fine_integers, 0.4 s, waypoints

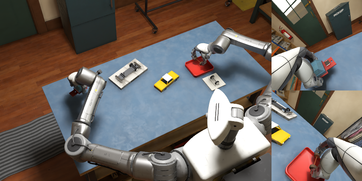R 673 -361 63, 0 0 -100, 99 16 0, 51, tips 13 17 134, 25 84 136, 7 84 136, -11 47 60. L 771 346 103, 0 0 -100, -95 -30 0, 46, tips 13 -18 134, 26 -81 136, 7 -81 136, -12 -46 60. Base. Camera -300 551 1477, 53 -27 -80, -45 -89 0
67309,-36070,6288,20371,23910,33,5086,1302,1669,13398,2543,8355,13554,686,8395,13555,-1109,4679,6025,77116,34643,10333,25298,-18612,-12,4621,1326,-1823,13417,2580,-8070,13554,711,-8058,13579,-1153,-4628,6022,0,0,0

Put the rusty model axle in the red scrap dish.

66335,-36400,2786,20375,23913,22,3633,1496,3487,13108,2436,7339,13401,661,7576,13386,-1108,4686,6028,77101,34620,10362,25290,-18607,-1,3142,1525,-3322,13217,2530,-7508,13415,670,-7184,13350,-1156,-4632,6018,-5,14,2
